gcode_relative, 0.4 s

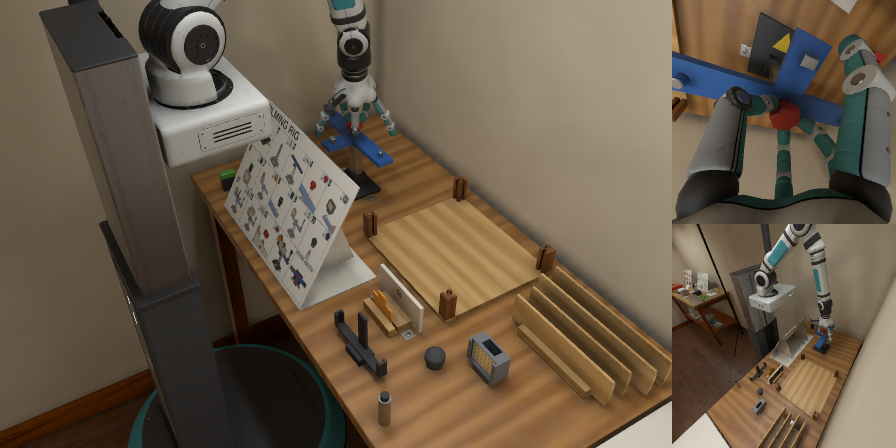R 476 130 185, 10 16 -98, 50 84 19, 34, tips 0 -25 146, 89 -29 145, 15 21 146, -14 19 147, -89 -29 145. Base. Camera -225 -1072 1024, 36 68 -64, 87 -49 -4

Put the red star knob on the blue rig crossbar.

G91 G1 X-0.6 Y0.5 Z0.6 A0.0 B0.0 C0.0 S48.2
M100 (thumb) 0.0 -9.6 1.6
M100 (index) 11.7 -4.0 -6.6
M100 (middle) 5.0 6.7 0.4
M100 (ring) -6.1 7.8 0.5
M100 (little) -12.8 -4.6 -6.9
